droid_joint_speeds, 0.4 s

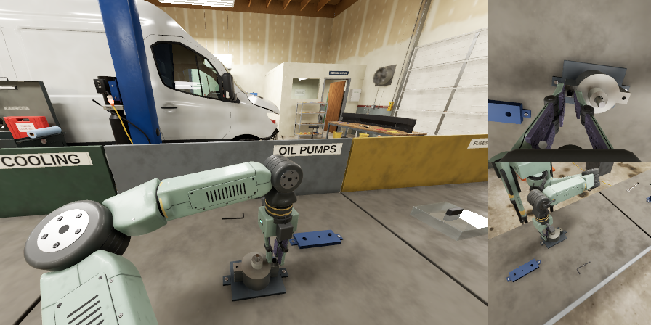R joints -42 112 67 121 60 97 -89, 555 -154 74, 0 0 -100, -8 100 0, 15. Torso joints 576. Base. Camera 248 -16 465, 92 -16 -35, -17 -98 0

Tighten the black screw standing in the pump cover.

[-0.03, 0.02, 0.00, 0.01, -0.01, -0.02, -1.60, 1.00, -0.003, 0.000, 0.000, 0.000]
